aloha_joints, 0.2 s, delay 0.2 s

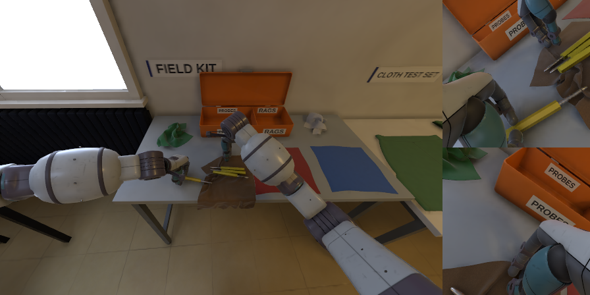R joints 61 17 -41 97 23 -96 41, 734 -27 843, -23 0 -97, 97 1 -23, 5, tips 21 45 153, 30 70 155, 6 71 155. L joints 90 58 -96 121 31 -57 69, 620 177 826, -1 0 -100, -98 22 1, 1, tips 25 -41 134, 27 -70 136, 8 -56 78. Torso joints 482. Base. Head 0 45. Camera 196 0 1447, 71 0 -71, 0 -100 0
[1.566, 1.019, -1.670, 2.119, 0.539, -0.995, 1.203, 0.01, 0.025, -0.041, 0.134, 0.027, -0.070, 0.136, 0.008, -0.056, 0.078, 1.058, 0.302, -0.716, 1.685, 0.399, -1.672, 0.715, 0.04, 0.021, 0.045, 0.153, 0.030, 0.070, 0.155, 0.006, 0.071, 0.155, 0.482, 0.000, 0.000, 0.000, 0.001, 0.786]

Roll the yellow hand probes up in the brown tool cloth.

[1.566, 1.025, -1.669, 2.118, 0.541, -0.991, 1.197, 0.00, 0.026, -0.046, 0.131, 0.028, -0.065, 0.134, 0.008, -0.056, 0.078, 1.058, 0.302, -0.717, 1.683, 0.398, -1.672, 0.715, 0.06, 0.021, 0.045, 0.153, 0.030, 0.073, 0.156, 0.005, 0.070, 0.155, 0.482, 0.000, 0.000, 0.000, 0.001, 0.786]
